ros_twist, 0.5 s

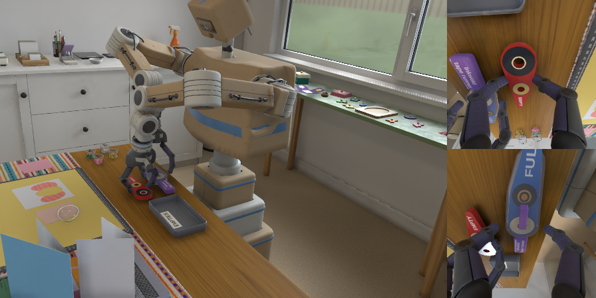R 302 19 31, 0 28 -96, -100 2 1, 79, tips 0 -48 145, 0 47 146. L 394 79 24, 0 -17 -98, 100 -2 0, 40, tips 0 26 146, 0 -30 146. Base. Camera 825 1103 620, -55 -75 -38, -82 56 8

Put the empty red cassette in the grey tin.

right_twist: {linear: {x: -0.004, y: -0.119, z: 0.183}, angular: {x: 0.00, y: 0.00, z: 0.00}}
right_gripper: {position: 0.079}
right_thumb: {thumb_x: 0.000, thumb_y: 0.000, thumb_z: 0.000}
right_index: {index_x: 0.000, index_y: 0.000, index_z: 0.000}
left_twist: {linear: {x: -0.030, y: 0.144, z: 0.068}, angular: {x: 0.01, y: 0.01, z: -0.12}}
left_gripper: {position: 0.025}
left_thumb: {thumb_x: 0.000, thumb_y: 0.000, thumb_z: 0.000}
left_index: {index_x: 0.000, index_y: 0.003, index_z: -0.001}
cmd_vel: {linear: {x: 0.000, y: 0.000}, angular: {z: 0.000}}
